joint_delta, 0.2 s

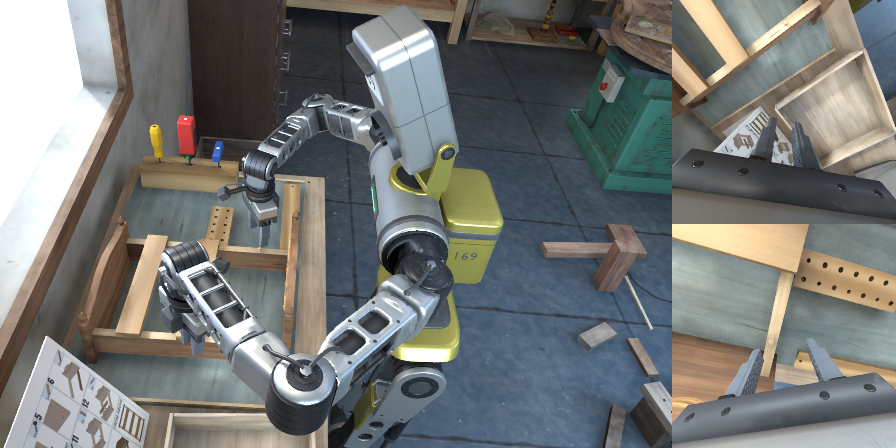R joints 55 55 -70 125 69 -94 40, 342 -201 144, 0 0 -100, 44 -90 0, 60. L joints 97 52 -93 106 95 -91 -82, 432 225 261, 0 0 -100, -69 72 0, 22. Torso joints 467. Base. Camera 285 884 1166, -9 -74 -67, -99 2 11

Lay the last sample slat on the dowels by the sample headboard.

R497556534546515485629507 B500500500
